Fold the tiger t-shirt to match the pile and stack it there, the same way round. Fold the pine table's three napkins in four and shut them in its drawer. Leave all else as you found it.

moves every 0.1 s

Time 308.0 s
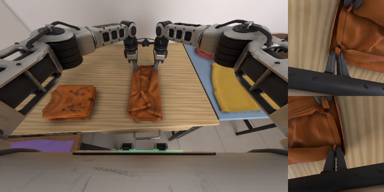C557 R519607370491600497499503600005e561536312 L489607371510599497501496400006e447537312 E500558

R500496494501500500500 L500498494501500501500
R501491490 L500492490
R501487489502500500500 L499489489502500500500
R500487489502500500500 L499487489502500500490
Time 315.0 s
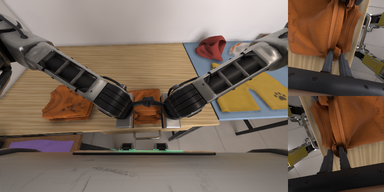C557 R520602290491598519499481598025e589527305 L489602290509598519501519402024e421529309 E500558

R500500498498500500500 L500500497498500500500
R500499498498500500500 L501499498
R500498497497500500500 L500498497497500500500
R500496496496500500500 L500496495496500500500
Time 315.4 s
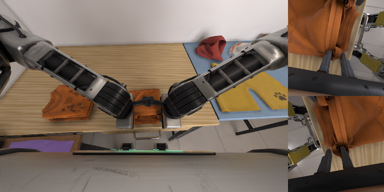C557 R520602289491598515499485599025e589526305 L489602289508599515501515401024e421528309 E500558

R500494496496500500500 L501494496496500500500
R500492496496500500500 L500492496496500500500
R500489497497500500500 L500489498496500500500
R500486499498500500500 L500486499
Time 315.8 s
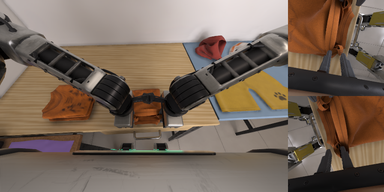C557 R520597287491599510499490599025e591524304 L489598287509599509501509400024e419526308 E500558

R500484500498500500500 L500484500498500500500
R500483500498500500500 L500483500
R500485500 L500485500499500500500
R500488501499500500503 L500489500498500500503
